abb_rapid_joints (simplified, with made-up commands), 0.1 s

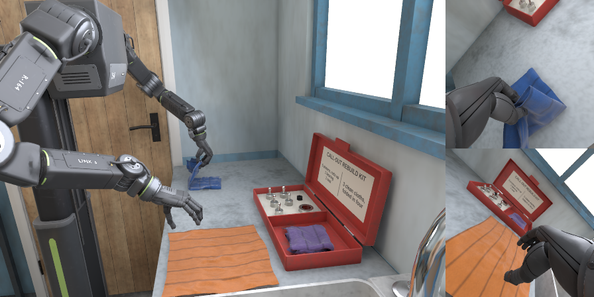R joints -31 49 -32 122 -35 -45 79, 296 -232 117, 21 0 -98, 98 0 21, 53, tips 13 6 105, 18 72 106, 3 73 106, -11 73 103, -23 74 92. L joints 19 59 -62 104 39 -58 48, 342 276 86, -45 2 -89, -89 4 45, 0, tips 13 -34 103, 18 -41 105, 3 -40 105, -11 -38 103, -24 -40 92. Torso joints 936. Base. Camera 348 -926 514, 8 96 -28, 99 -9 -5
T_ROB_R: MoveAbsJ [-30.9,49.5,-31.8,121.8,-35.1,-44.5,79.3], v10, fine, tool0;
T_ROB_R: g_MoveTo 53.5;
T_ROB_R: Set_thumb [12.6,6.3,104.8];
T_ROB_R: Set_index [17.9,72.2,105.7];
T_ROB_R: Set_middle [3.3,72.7,105.5];
T_ROB_R: Set_ring [-10.6,72.7,102.5];
T_ROB_R: Set_little [-23.3,74.4,91.6];
T_ROB_L: MoveAbsJ [18.7,58.5,-61.7,104.1,38.9,-57.9,47.8], v10, fine, tool0;
T_ROB_L: g_MoveTo 0.0;
T_ROB_L: Set_thumb [13.1,-33.7,103.3];
T_ROB_L: Set_index [18.4,-41.4,105.3];
T_ROB_L: Set_middle [3.5,-39.7,105.1];
T_ROB_L: Set_ring [-10.7,-37.9,102.6];
T_ROB_L: Set_little [-23.6,-40.3,91.9];
Set_torso [936.3];
Set_base [0.0,0.0,0.0];

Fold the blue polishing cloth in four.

T_ROB_R: g_MoveTo 53.2;
T_ROB_R: Set_thumb [12.7,6.4,104.9];
T_ROB_R: Set_index [17.8,72.4,105.7];
T_ROB_R: Set_middle [3.3,72.8,105.6];
T_ROB_R: Set_ring [-10.7,72.9,102.5];
T_ROB_R: Set_little [-23.0,74.8,90.8];
T_ROB_L: MoveAbsJ [19.8,57.7,-61.8,102.6,40.7,-58.7,46.2], v60, fine, tool0;
T_ROB_L: g_MoveTo 0.1;
T_ROB_L: Set_thumb [17.2,-64.2,85.6];
T_ROB_L: Set_index [15.3,-20.2,94.2];
T_ROB_L: Set_middle [4.4,-29.9,99.3];
T_ROB_L: Set_little [-23.5,-40.2,91.9];
Set_base [0.1,-0.1,0.0];
